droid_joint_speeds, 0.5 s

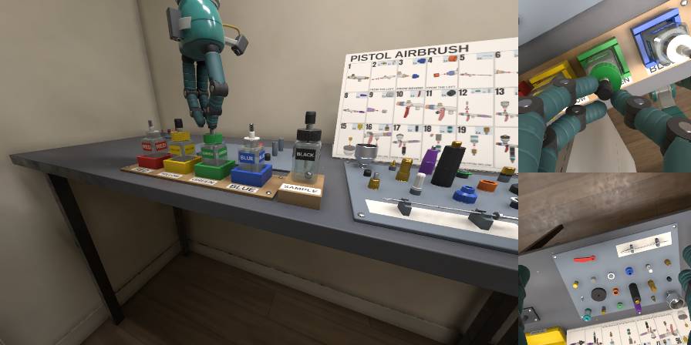R joints 147 71 -74 120 129 -98 -5, 352 -119 259, 0 0 -100, 0 100 0, 126, tips 0 -75 146, 12 74 147, -12 74 147. L joints 130 103 -90 134 -72 86 -49, 371 294 108, -1 0 -100, -28 -96 0, 6, tips 0 14 145, 12 -14 147, -12 -5 146. Torso joints 360. Base. Head 34 20. Camera 169 53 121, 77 53 -35, 56 -83 0

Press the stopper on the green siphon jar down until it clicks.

[0.00, 0.00, 0.00, 0.00, 0.00, 0.00, 0.00, 0.00, 0.000, 0.000, 0.000, 0.000, 0.000, 0.000, 0.000, 0.000, 0.000, 0.03, 0.01, 0.04, -0.03, 0.05, 0.06, -0.02, 0.86, 0.000, 0.007, 0.000, 0.000, -0.004, 0.000, 0.000, -0.018, 0.001, 0.000, 0.000, 0.000, 0.000, 0.00, 0.00]
